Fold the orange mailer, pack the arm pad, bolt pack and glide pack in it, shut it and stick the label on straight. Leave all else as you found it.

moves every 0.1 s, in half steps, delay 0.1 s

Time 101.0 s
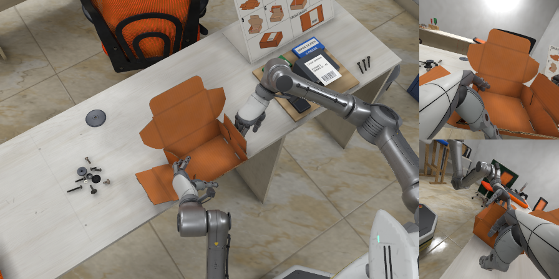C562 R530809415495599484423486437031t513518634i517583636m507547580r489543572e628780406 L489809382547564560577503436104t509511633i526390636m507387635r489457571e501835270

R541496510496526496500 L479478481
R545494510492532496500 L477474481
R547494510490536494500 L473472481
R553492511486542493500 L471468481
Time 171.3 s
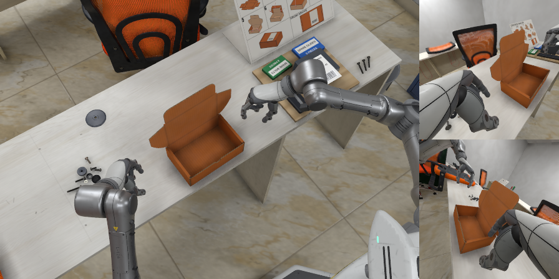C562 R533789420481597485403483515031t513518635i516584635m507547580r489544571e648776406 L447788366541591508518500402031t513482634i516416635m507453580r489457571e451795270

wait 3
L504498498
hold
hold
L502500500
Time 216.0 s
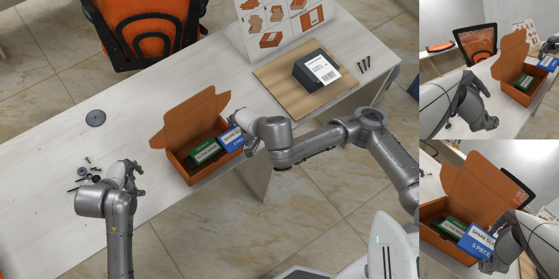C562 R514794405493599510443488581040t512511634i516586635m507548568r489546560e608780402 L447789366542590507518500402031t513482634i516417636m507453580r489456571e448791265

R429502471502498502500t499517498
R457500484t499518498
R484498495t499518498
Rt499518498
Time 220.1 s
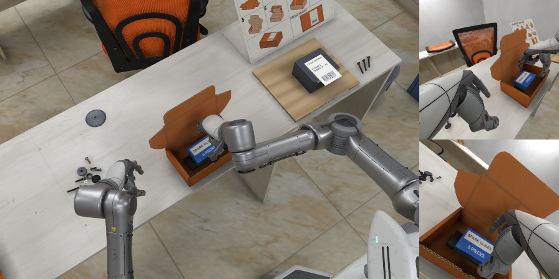C562 R498798404495600506442492581051t511504634i517596635m507547577r489544569e598779399 L447789366542590508518500402031t513482634i516417636m507453580r489456571e448791265

R515456481512500509500m500500503
R508462494506500506500
R502448506504500508500m500500501
R503426512507498512500
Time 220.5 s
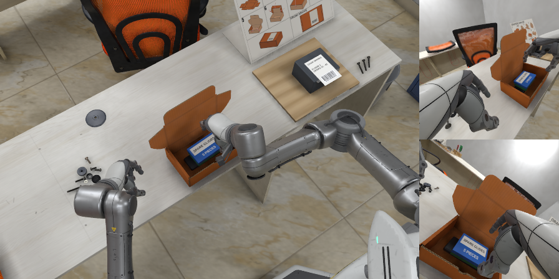C562 R499788402488598513443482580050t511505634i516596635m507547580r489543571e599777400 L447789366542590508518500402031t513482634i516417636m507453580r489456571e448791265

R503408512509498516500e503460516
R503402512509498516500
R497404520507498516500
R489412529507498514500
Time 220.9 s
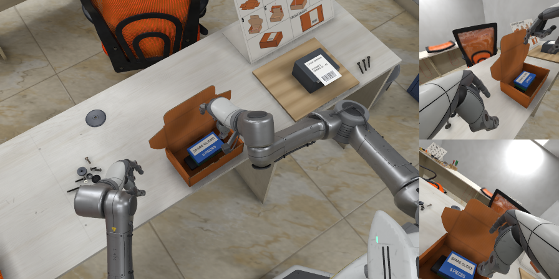C562 R498767406476595518444471578050t511505634i516596635m507547580r489543571e599768404 L447789366542590508518500402031t513482634i516417636m507453580r489456571e448791265

R478426541504500510500
R468440552502500506500
R468458548e482460501
R476472537
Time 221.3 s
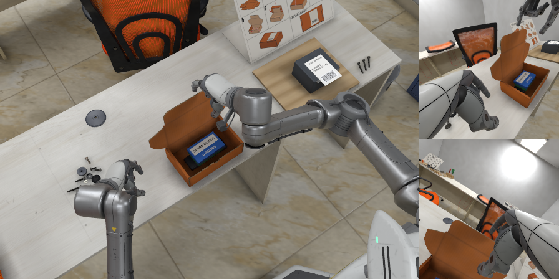C562 R491754416473594520445468577050t511505634i516596635m507547580r489543571e595759404 L447789366542590508518500402031t513482634i516417636m507453580r489456571e448791265

R489484523
hold
R502498500
hold
hold
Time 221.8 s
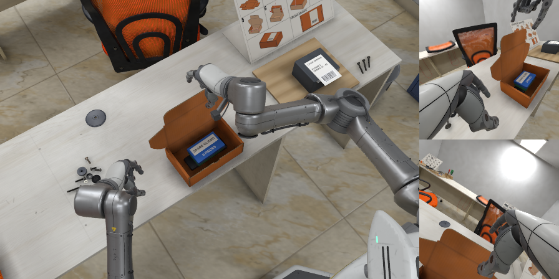C562 R490752419472594520446467577050t511505634i516596635m507547580r489543571e595757404 L447789366542590508518500402031t513482634i516417636m507453580r489456571e448791265

hold
R502502500t500501500i500498500
R500506500t501504500i501495500
R498514500502500500500t501508500i500492500
R498518502t502510500i500490500
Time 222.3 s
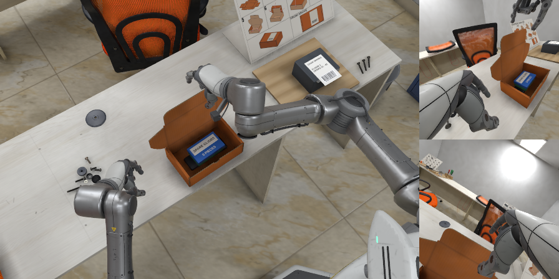C562 R489754419472594521446467577046t512508634i516592635m507547580r489543571e594758404 L447789366542590508518500402031t513482634i516417636m507453580r489456571e448791265

R496520502t502510500i500489500
R496522502t501510500i500489500
R496522502t501508500i500489500
R496520502t501507500i500489500
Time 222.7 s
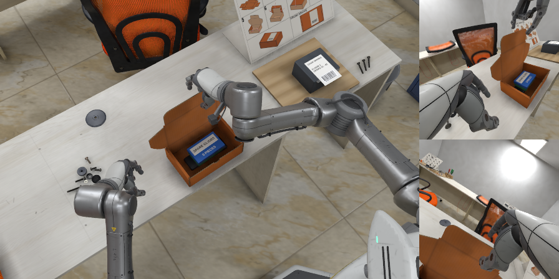C562 R488759420472594521446467577026t514520634i516579636m507547580r489543571e594761403 L447789366542590508518500402031t513482634i516417636m507453580r489456571e448791265

R498514502502500502500t501507500i500495500
R500508500t500502500
R502504500t500504499i501493498m500500499
R502500500t500501500i500498500m499500500
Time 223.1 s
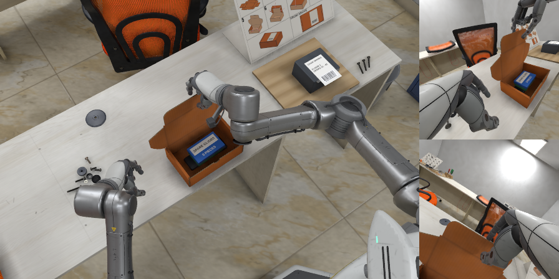C562 R487762420472593522446465577017t515527634i516572636m507547580r489543571e594763403 L447789366542590508518500402031t513482634i516417636m507453580r489456571e448791265

Rt501503500
Rt500503501m500500501
Rt500506499i500494499m501500500
Rt500501500i500497500
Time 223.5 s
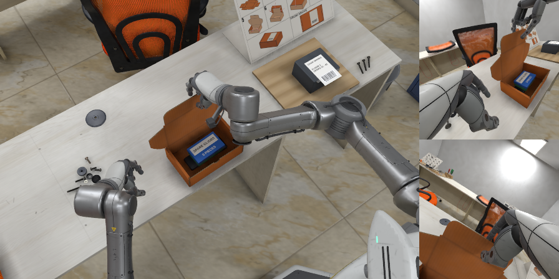C562 R487762421472593522446465577012t515530634i517570636m507547580r489543571e594763403 L447789366542590508518500402031t513482634i516417636m507453580r489456571e448791265

Rt500503500i500495500
Rt500503501i500497501
Ri501495500m499500500
Rt501505500i501494500
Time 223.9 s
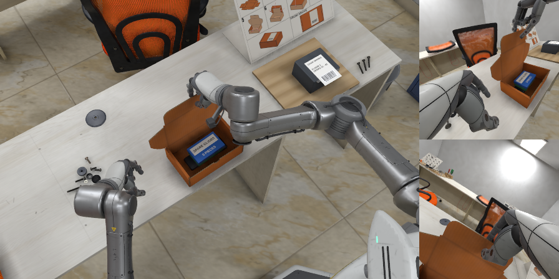C562 R487762420472593522446465577005t516534635i517564636m507547580r489543571e594763403 L447789366542590508518500402031t513482634i516417636m507453580r489456571e448791265

Rt501506500i501494500
Rt501506500i500494500
Rt501505500
Ri500498500
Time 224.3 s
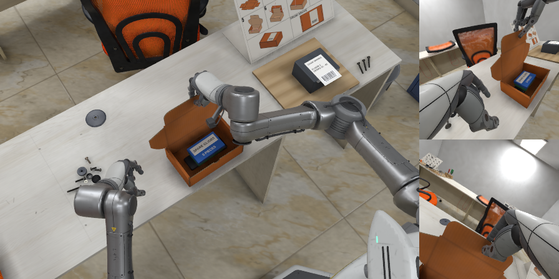C562 R487762421472593522446465577000t517540635i517558636m506547580r489543571e594763403 L447789366542590508518500402031t513482634i516417636m507453580r489456571e448791265

Rt502515495i503484494m500500499r500500499
Rt503528487i506470485m501500496r500500497
Rt505538479i508464478
R504498498504500504500t505539479i507468480m500500497r500500497
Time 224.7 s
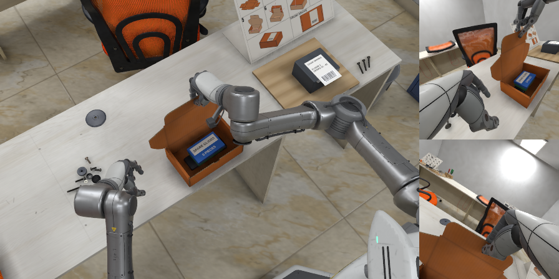C562 R487762420472593522446466577000t517541635i518553635m507547577r489543569e594763403 L447789366542590508518500402031t513482634i516417636m507453580r489456571e448791265

R508498494510500508500t505538481i508465480m500500497r500500497
R511500487519500513500t505536481i508464479m500500497r500500497
R513502483527500517500t505536481m500500497r500500497
R515506483529500521500t505536481m500500497r500501497e530538501
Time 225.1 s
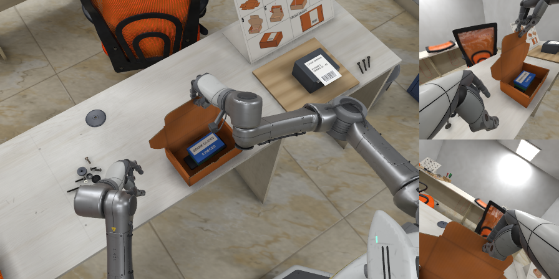C562 R488762419465589531449454573000t517542634i518555636m507547573r489543565e598768403 L447789366542590508518500402031t513482634i516417636m507453580r489456571e448791265

R515510481531500523500t505536481m500500497r500501497e532542498
R517512479531500523500t505536481m500500497
R517516479531500523500t505536481m500501497r500501498
R515520481533498522500t505536481
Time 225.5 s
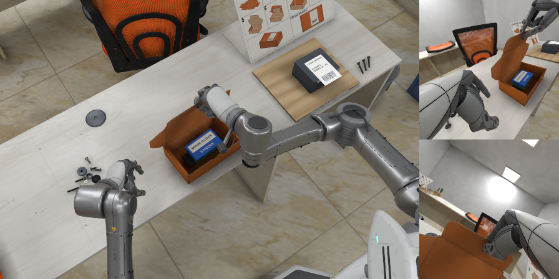C562 R490764416452573549458432560000t517542634i518555636m507547570r489544562e604778402 L447789366542590508518500402031t513482634i516417636m507453580r489456571e448791265

R515524483533500522500t505536481r500502499e529550489
R513532483531500523500t505536481m500501499e525546487
R511538487531500523500t504536481e525546485
R508542490529500521500t504535482
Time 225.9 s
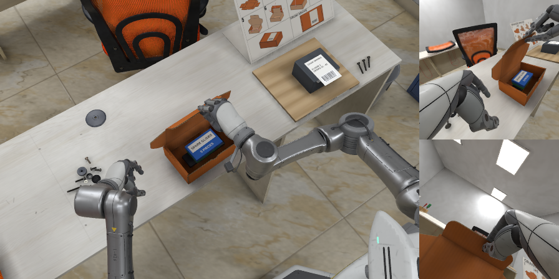C562 R493767412442550564471413541000t517543634i518555636m507549568r489546560e610787400 L447789366542590508518500402031t513482634i516417636m507453580r489456571e448791265

R506546494525500517500t504535482i508463478
R502540498517500511500t504535482
R500528500510500506500t504535482
R500516502t504536481
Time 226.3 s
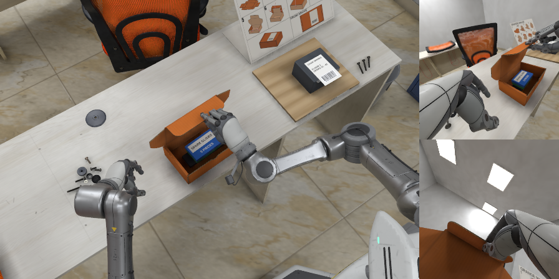C562 R494773410437531571482405526000t517542634i518555635m507549567r489546560e612793397 L447789366542590508518500402031t513482634i516417636m507453580r489456571e448791265

R500508502500500500500t505537481
R500506502t505537481i508464479
Rt505537481
Rt503529487i506472486
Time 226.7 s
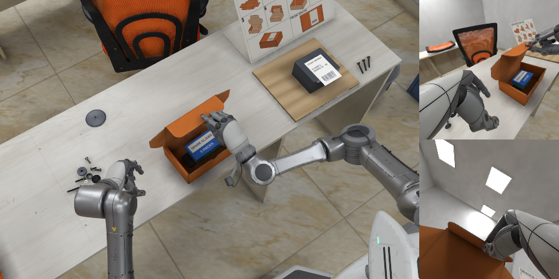C562 R494774410437529572483404524000t517542634i518555635m507549567r489546560e613794397 L447789366542590508518500402031t513482634i516417636m507453580r489456571e448791265

R502510500t501510497i502490497
R504514496t500499500i500501500
R508520492496500498500
R509524488496500496500
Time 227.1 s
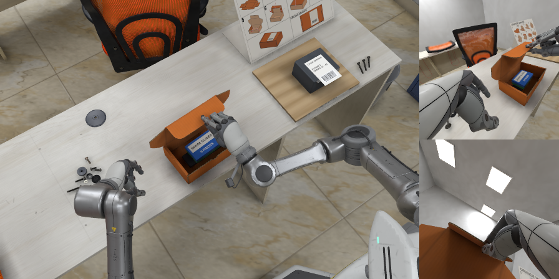C562 R495776409437530571482405525000t517539635i518556636m507549567r489546560e613795396 L447789366542590508518500402031t513482634i516417636m507453580r489456571e448791265

R509524488496500496500t500501499i500500499e506508496
R509524488t500499499i500502499e506508496
R508526492t499496499i499508498m500499504r500499503e506510494
R504526496498500498500t499492499i499511496m500498507r500498506e504510494
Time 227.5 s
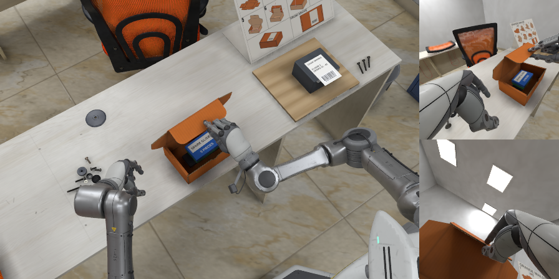C562 R497781406437532571481405526003t516537634i517564636m507549568r489546561e615797395 L447789366542590508518500402031t513482634i516417636m507453580r489456571e448791265

R500528502t499491500i499515496m500499505r500497507e502508496
R498528508t499492500i500513497m500498505r500499506
R495526514t499496501i500507499m500498504r500499505
R493524516t500499500i500499500m500500506r500500503
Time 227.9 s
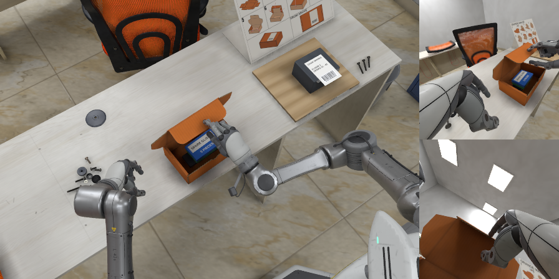C562 R496786407437532570481405526023t515527634i516586633m507546576r489544570e615799394 L447789366542590508518500402031t513482634i516417636m507453580r489456571e448791265

R495520514i500493501
R497514512i500489501
R498508508i501487501
Ri501485500
